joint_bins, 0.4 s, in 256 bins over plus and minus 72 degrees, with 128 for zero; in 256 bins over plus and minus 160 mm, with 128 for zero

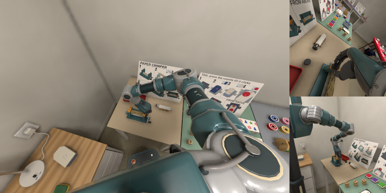R joints 67 24 -105 87 79 -101 -163, 414 -116 107, 0 0 -100, -61 -79 0, 22, tips 13 26 124, 24 64 125, 6 63 125, -10 43 56, -22 42 51. Torso joints 871. Base. Head -17 57. Camera 120 -22 779, 52 -16 -84, -29 -96 0

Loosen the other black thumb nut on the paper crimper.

128 128 128 128 128 128 128 88 129 123 128 128 134 128 128 134 128 128 128 129 128 128 129 128 128 128 128 128 128
